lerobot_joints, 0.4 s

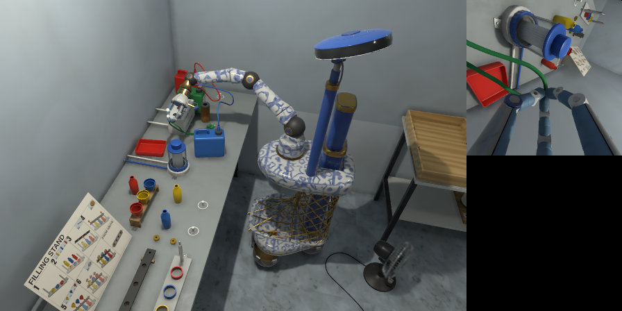R joints 31 57 48 57 18 67 -80, 701 91 237, 20 80 -56, 24 51 82, 4, tips 0 -7 148, 8 6 146, -10 7 148. Torso joints 482. Base. Camera 108 1546 1415, 13 -72 -68, -98 -20 3
{"j1.pos": 31.3, "j2.pos": 57.0, "j3.pos": 47.8, "j4.pos": 56.7, "j5.pos": 18.1, "j6.pos": 66.5, "j7.pos": -80.1, "grip.pos": 3, "thumb_x.pos": 0.0, "thumb_y.pos": -7.4, "thumb_z.pos": 147.7, "index_x.pos": 7.8, "index_y.pos": 5.9, "index_z.pos": 146.4, "middle_x.pos": -10.4, "middle_y.pos": 6.6, "middle_z.pos": 148.0, "t1.pos": 481.9, "forward.pos": 0.0, "left.pos": 0.0, "turn_left.pos": 0.0}

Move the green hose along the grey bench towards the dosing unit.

{"j1.pos": 30.3, "j2.pos": 57.3, "j3.pos": 47.1, "j4.pos": 57.1, "j5.pos": 17.7, "j6.pos": 64.7, "j7.pos": -79.7, "grip.pos": 0, "thumb_x.pos": 0.0, "thumb_y.pos": 6.2, "thumb_z.pos": 140.4, "index_x.pos": -5.9, "index_y.pos": -3.0, "index_z.pos": 137.2, "middle_x.pos": 6.2, "middle_y.pos": -4.0, "middle_z.pos": 137.5, "t1.pos": 481.9, "forward.pos": 0.1, "left.pos": 0.0, "turn_left.pos": 0.0}
